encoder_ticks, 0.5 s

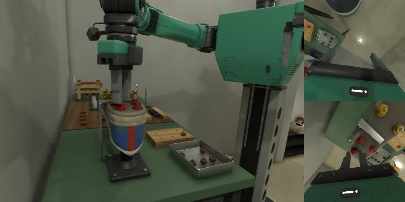R joints 96 10 -101 55 -79 84 110, 753 -56 200, 1 0 -100, -92 -40 -1, 25. L joints 116 57 -103 121 106 -90 63, 474 253 295, -1 0 -100, 0 100 0, 110. Torso joints 641. Camera 1001 299 286, -68 -70 -21, -72 69 4
3142,2160,894,2670,1146,3009,3304,25,3364,2691,875,3429,3258,1021,2767,110,641

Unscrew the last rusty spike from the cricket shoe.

3156,2186,885,2779,1148,2991,3581,28,3363,2691,875,3428,3258,1021,2767,110,641
